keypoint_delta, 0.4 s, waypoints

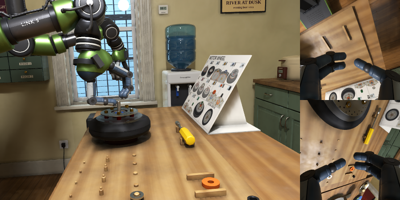R -81 117 630, 49 86 14, 73 -50 46, 16, tips 0 -17 130, 12 16 131, -12 16 131. L -139 116 1154, 0 100 0, 42 0 91, 16, tips 0 17 129, 12 -16 131, -12 -16 131. Base. Camera 284, -1 18 98, 100 4 0

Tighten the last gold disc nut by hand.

R508496522487506492481510516t500501500i500500500m500500500 L500500500498500496501500504t500500501i500500500m500500500 B500500500
